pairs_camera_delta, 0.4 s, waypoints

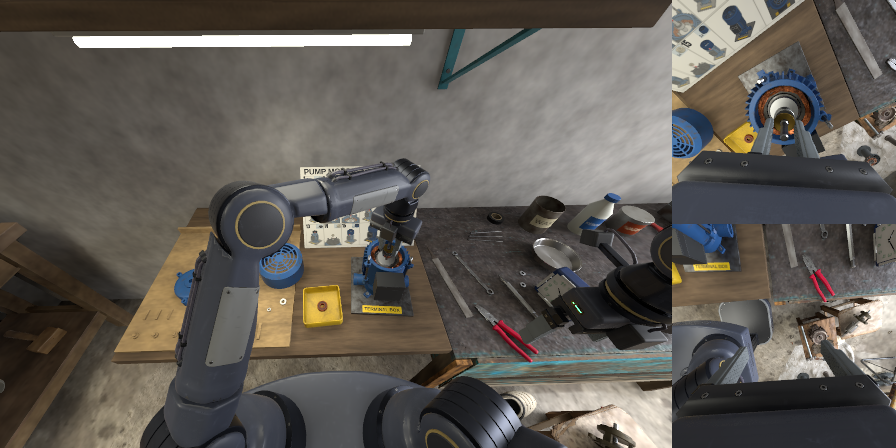R 373 181 384, 0 69 73, 100 -2 2, 104. L 143 65 633, 0 69 72, 82 41 -39, 29. Base. Camera 1575, 0 -69 -73

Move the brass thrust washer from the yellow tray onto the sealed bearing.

R: position x=+0 y=+0 z=+0 | L: position x=+0 y=+8 z=+9 grip=-9 | base forward=+0 left=+0 turn_left=+0.0
